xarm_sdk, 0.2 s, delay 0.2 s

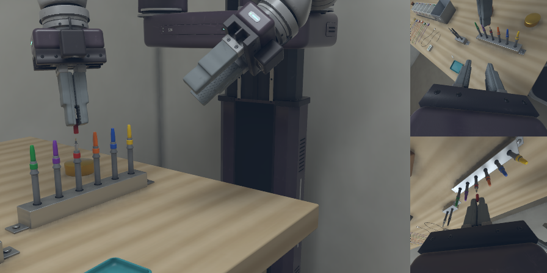R 566 55 140, 14 23 -96, -87 49 0, 6. L 485 214 183, 57 -52 -64, -82 -31 -48, 34. Camera 982 553 251, -81 -54 -22, -55 83 -1
right.set_servo_cartesian([566.1, 55.4, 140.0, -179.8, 15.5, -119.6])
right.set_gripper_position(51)
left.set_servo_cartesian([485.1, 214.3, 183.5, -143.4, -36.9, -93.3])
left.set_gripper_position(309)

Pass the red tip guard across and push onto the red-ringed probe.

right.set_servo_cartesian([567.3, 53.6, 127.7, -179.8, 15.5, -119.6])
right.set_gripper_position(0)
left.set_servo_cartesian([485.2, 214.3, 183.5, -143.4, -36.9, -93.3])
